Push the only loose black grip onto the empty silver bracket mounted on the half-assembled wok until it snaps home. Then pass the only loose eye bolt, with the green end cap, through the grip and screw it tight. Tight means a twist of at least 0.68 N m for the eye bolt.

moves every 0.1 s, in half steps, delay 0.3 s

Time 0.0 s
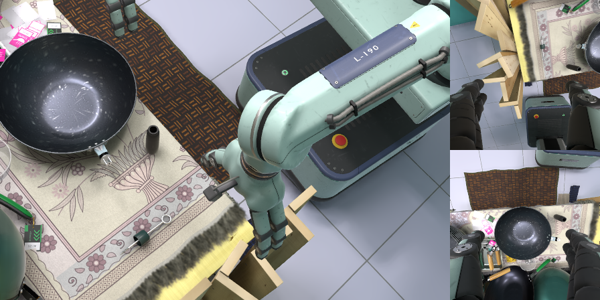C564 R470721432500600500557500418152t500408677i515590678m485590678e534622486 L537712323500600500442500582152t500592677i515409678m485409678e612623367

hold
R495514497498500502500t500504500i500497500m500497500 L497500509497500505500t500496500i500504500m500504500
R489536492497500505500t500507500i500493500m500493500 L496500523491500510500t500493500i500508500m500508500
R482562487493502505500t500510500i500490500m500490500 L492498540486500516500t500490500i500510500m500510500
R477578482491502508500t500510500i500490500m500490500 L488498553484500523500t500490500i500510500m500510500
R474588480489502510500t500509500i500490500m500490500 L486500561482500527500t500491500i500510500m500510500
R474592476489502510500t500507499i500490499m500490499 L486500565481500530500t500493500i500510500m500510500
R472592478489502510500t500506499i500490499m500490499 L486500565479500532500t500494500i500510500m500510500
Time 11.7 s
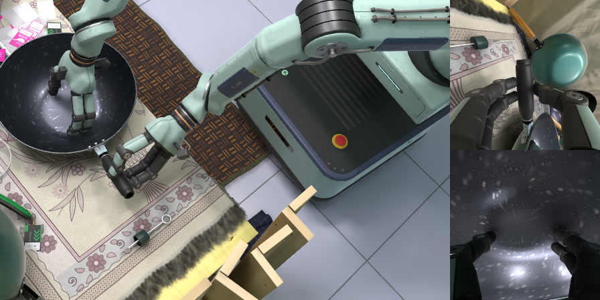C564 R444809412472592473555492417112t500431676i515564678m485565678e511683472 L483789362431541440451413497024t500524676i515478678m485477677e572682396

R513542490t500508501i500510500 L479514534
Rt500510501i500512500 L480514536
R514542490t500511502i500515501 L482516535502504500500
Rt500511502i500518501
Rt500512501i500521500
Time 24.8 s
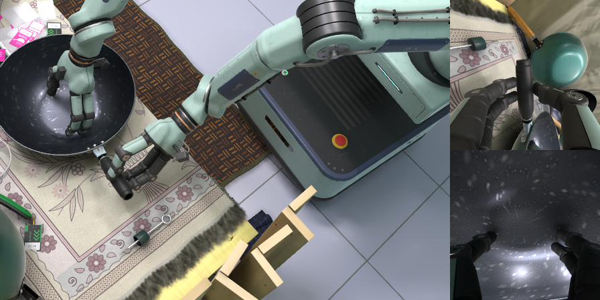C564 R443809412471592473555493417113t500432677i515569678m485565678e511683471 L483788361430541442451413498024t500523676i515478678m485477678e572681395

R504484501 Lt500500499
R500464500t500501500i500500499 Lt500501499i500500499m500500499
R500448500t500502500 Lt500504500i500496500m500496500
R504440497500498500500 Lt500509500i500491500m500491500
R505438495501496504500t500502500 L507498507t500511500i500488500m500489500
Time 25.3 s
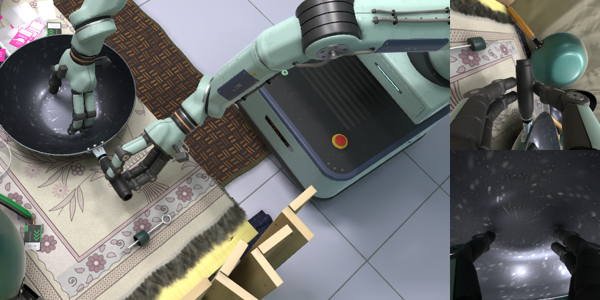C564 R444807413473592473554492417113t500430677i515565679m485565678e511681472 L483788360430541442451413498028t500526676i515475678m485475678e572681395

R511440492504492510500 L523488518t500512500i500488500m500489500
R516450489504490513500 L539476530502498502500t500511500i500489500m500489500
R520460487505488515500 L548464535507494503500
R522472486507488515500t500503500i500496500m500498500 L547460525514488502500
R522476486507488517500t500506500i500493500m500494500 L533458505523482502500i500498500
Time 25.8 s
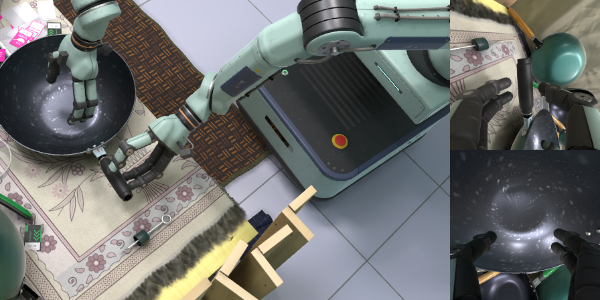C564 R446791412469591473558495419111t500433677i515566678m485565678e514666473 L486786363430541442451413498054t500539676i515463678m485463678e572679395

R522476486507488517500t500509500i500490500m500491500 L522460488529478503500
R522478486505486517500t500510500i500489500m500489500 L517460481529476505500
R520478487505486517500t500508500i500489500m500489500 L517462481531476505500
R520478487507488517500t500506500i500488500m500489500 L517462483531476505500
R522476484507488517500t500505500i500489500m500489500 L517460483529476505500t500503500i500497500m500497500
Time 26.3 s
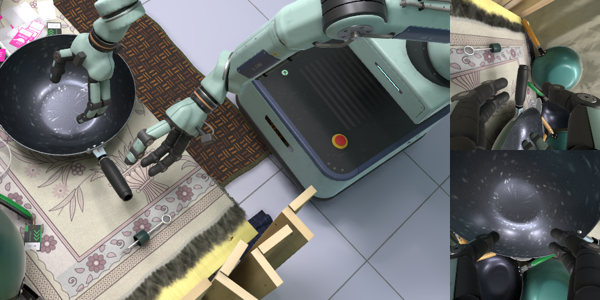C564 R452783408459587473567509426096t500440677i515558678m485559678e524654460 L496776366437550441456414475065t500544676i515457678m485457678e576663393

R522478486505488517500t500506500i500495500m500495500 L517460481529476503500t500507500i500493500m500493500
R520478487505488517500t500508500i500496500m500495500 L517460483531478503500t500510500i500490500m500490500
R520476487507488519500t500505500m500496500 L519462481531476505500t500511500i500489500m500489500
R522478486507488519500t500505500 L517462481529476505500t500511500i500488500m500489500
R520478487505486517500t500502500 L517462481529478503500t500511500i500488500m500489500
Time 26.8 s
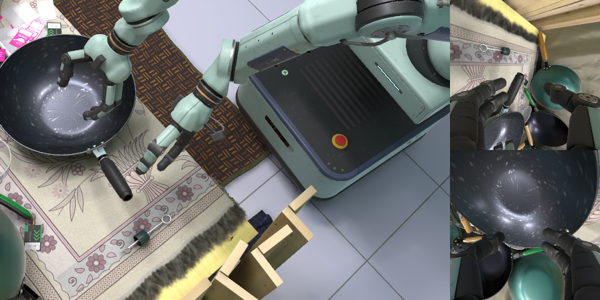C564 R457777404449581471573523436072t500450677i515544678m485545678e539648443 L501766361447563444469424444074t500549676i515453678m485453678e583649384

R518480487505488515500t500507499i500494499m500494499 L517460481531478503500t500512500i500488500m500488500
R518482489505490515500t500502500i500499500m500500499 L517460481531476505500t500512500i500489500m500488500
R513486492504492512500m500501500 L519462481529476505500t500511500i500489500m500488500
R506494497 L519462481529478505500t500511501i500489500m500489500
L517462481529478503500t500511501i500489500m500489500
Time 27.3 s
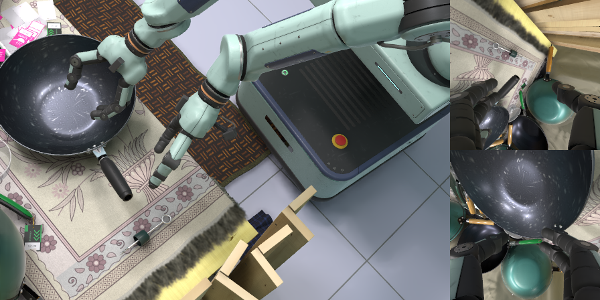C564 R462771401440574468575538446059t500458676i515540677m485539678e556649428 L506755356455576453487442420109t500566676i515435678m485435678e594638375

L517462479531476503500t500509501i500489500m500489500
L517462483531476505500t500509500i500489500m500489500
L519462481529478505500t500508500i500490500m500491500
L519462481529478505500t500507499i500494500
L519464479529478503500m500498500
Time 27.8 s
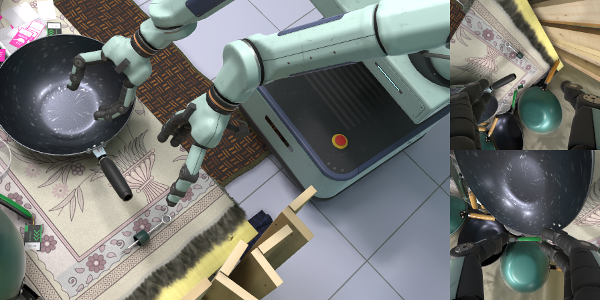C564 R463770400439572468575541448062t500457677i515541678m485541678e561650425 L511745351460585466509467406144t500583677i515417678m485417678e605630367

L517468481527480504500
L512476488521486503500
L507484493512492502500
hold
hold
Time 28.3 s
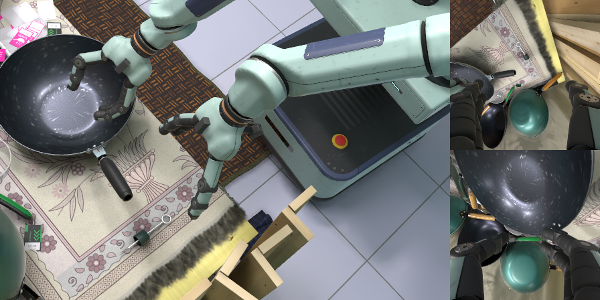C564 R463770400439572468575541448062t500457677i515541678m485541678e561650425 L516736347461590481528492404152t500592676i515409678m485409678e617626357

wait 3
L502498502
hold
L502500500
hold
hold
